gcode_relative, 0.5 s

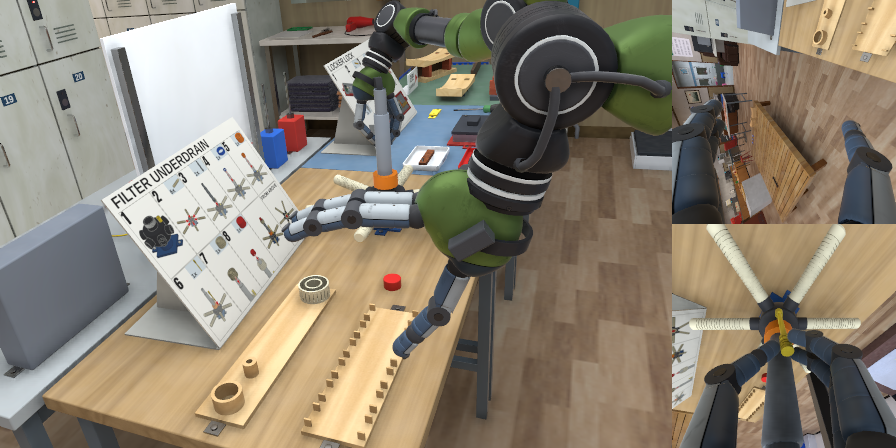R 456 -536 188, -11 12 -99, -89 -46 4, 9, tips 0 -13 145, 12 13 146, -12 14 146. L 356 223 316, 83 1 -56, -56 0 -83, 126, tips 0 75 145, 12 -74 147, -12 -74 147. Base. Camera 257 630 590, 24 -86 -45, -97 -22 -10

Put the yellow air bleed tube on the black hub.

T1 G91 G1 X4.0 Y1.5 Z-0.3 A0.0 B0.0 C0.0 S4.5
T1 M100 (thumb) 0.0 2.2 -0.7
T1 M100 (index) 0.0 -1.5 -1.0
T1 M100 (middle) 0.0 -0.8 -1.0
